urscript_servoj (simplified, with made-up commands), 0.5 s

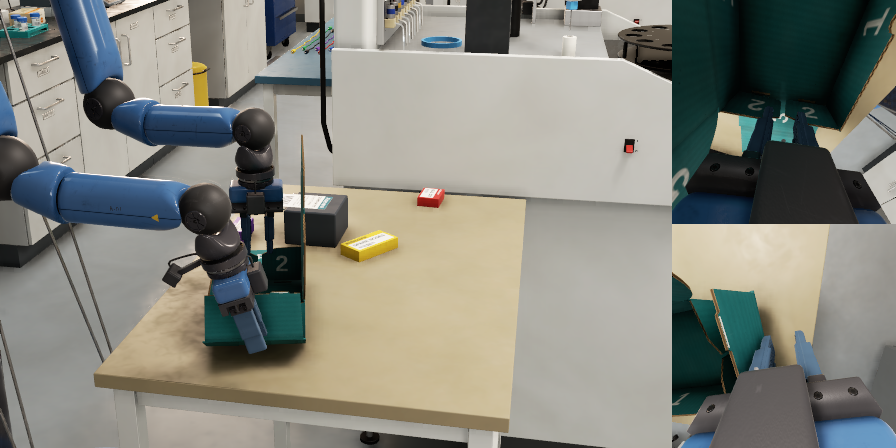R joints 2 11 79 8 -75 -18, 558 -208 66, 26 12 -96, 26 -97 -5, 30. L joints -15 7 87 0 -95 -61, 467 114 77, 0 0 -100, -97 -26 0, 30. Torso joints 803. Base. Camera 949 -1414 746, -20 91 -37, 98 21 -1
right: servoj([0.0435, 0.1917, 1.3729, 0.1346, -1.3073, -0.3144])
right: rq_move(174)
left: servoj([-0.2549, 0.1286, 1.5190, 0.0001, -1.6494, -1.0571])
left: rq_move(174)
set_torso([0.803])
set_base([0.000, 0.000, 0.0000])

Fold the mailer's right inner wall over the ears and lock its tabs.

right: servoj([-0.0398, 0.1129, 1.5544, 0.0874, -1.3109, -0.2263])
right: rq_move(82)
left: servoj([-0.2508, 0.1332, 1.4841, 0.0011, -1.6183, -1.0604])
left: rq_move(171)
set_base([0.000, 0.000, -0.0001])
